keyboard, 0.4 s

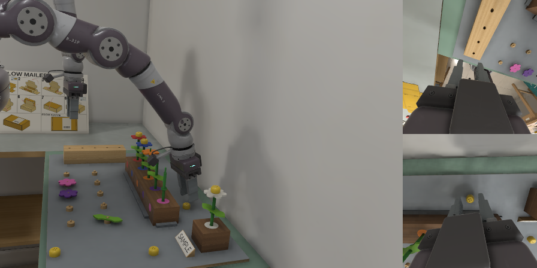R 7 435 1004, 21 97 12, 51 0 -86, 39. L -440 310 1330, 0 100 -1, 51 0 -86, 33. Base. Camera 491, 2 25 97, 100 -10 0

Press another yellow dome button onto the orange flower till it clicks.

R> a1 f26 w1
